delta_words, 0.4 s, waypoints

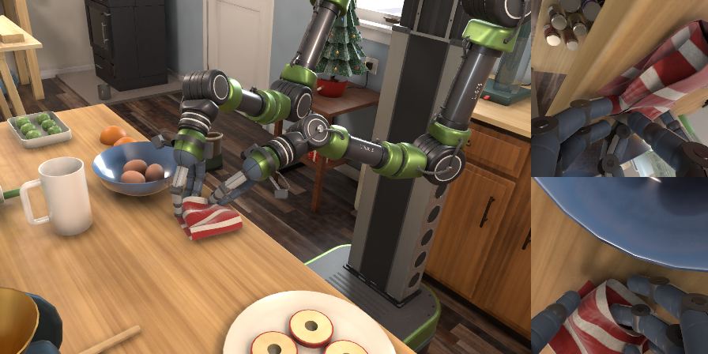R -132 509 777, -5 99 -16, 25 17 95, 35, tips 0 -46 146, 12 16 147, -12 -4 138. L -70 504 785, -74 66 -10, -27 -43 -86, 14, tips 0 16 145, 12 -15 146, -12 -15 147. Camera 532, 3 50 87, 100 -6 0

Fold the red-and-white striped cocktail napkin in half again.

R left 1 up 2 away 1 tipaway 11 tipright 3 close 1t500500500i500500500m500500500 L right 2 up 2 away 2 open 1t500500500i500499500m500500500
